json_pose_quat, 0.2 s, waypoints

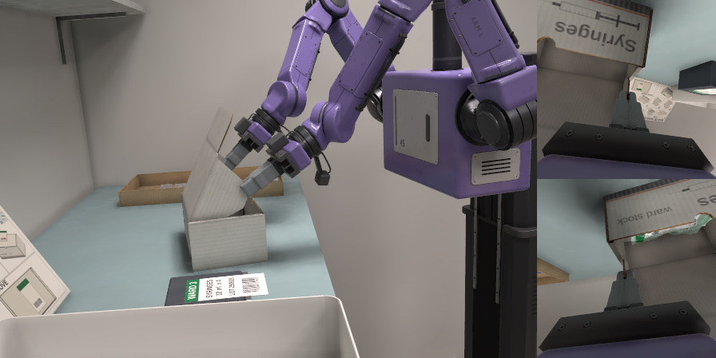R 529 -140 150, 73 -4 -68, 6 100 1, 3. L 523 86 150, 85 1 -52, -2 100 -1, 4. Base. Camera 706 1081 391, -21 -95 -22, -97 23 -7
{"right": {"position": [0.529, -0.140, 0.150], "rotation": [0.397, 0.029, 0.917, -0.007], "gripper": 0.003}, "left": {"position": [0.523, 0.086, 0.150], "rotation": [0.489, -0.010, 0.872, 0.002], "gripper": 0.004}, "base": [0.000, 0.000, 0.000]}

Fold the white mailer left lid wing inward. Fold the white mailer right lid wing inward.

{"right": {"position": [0.523, -0.139, 0.133], "rotation": [0.465, 0.024, 0.885, -0.006], "gripper": 0.006}, "left": {"position": [0.518, 0.084, 0.130], "rotation": [0.556, -0.010, 0.831, -0.008], "gripper": 0.006}}
